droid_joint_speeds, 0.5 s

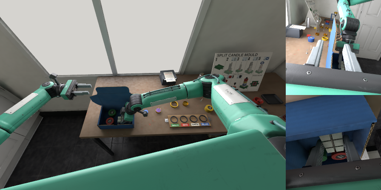R joints 65 26 -101 105 59 -48 6, 470 45 40, 7 46 -88, -99 17 1, 39. L joints 49 48 -61 76 158 -77 80, 593 202 234, -19 -98 1, -98 19 0, 40. Torso joints 725. Base. Head -12 52. Camera 130 -14 708, 60 -13 -79, -21 -98 0

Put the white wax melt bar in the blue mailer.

[0.00, 0.00, 0.00, -0.01, 0.00, 0.00, 0.00, 0.51, 0.00, 0.00, 0.00, 0.00, 0.00, 0.00, 0.00, 0.64, 0.000, 0.000, 0.000, 0.000, 0.00, 0.00]
